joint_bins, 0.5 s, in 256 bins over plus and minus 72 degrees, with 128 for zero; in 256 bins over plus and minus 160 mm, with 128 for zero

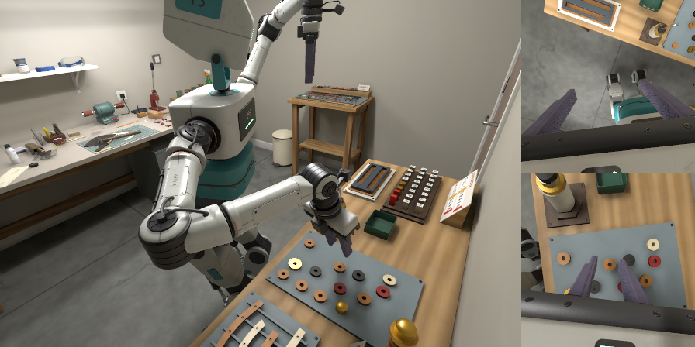R joints 63 74 -61 115 -92 74 -9, 454 -288 82, 25 28 -93, 74 -67 0, 42. L joints 160 29 -116 87 147 -107 52, 337 160 439, 0 0 -100, 0 -100 0, 128. Torso joints 336. Base. Camera 389 -832 604, -22 85 -49, 97 22 -5

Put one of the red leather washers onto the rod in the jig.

119 138 126 117 131 115 113 83 128 128 128 128 128 128 128 255 128 128 128 128
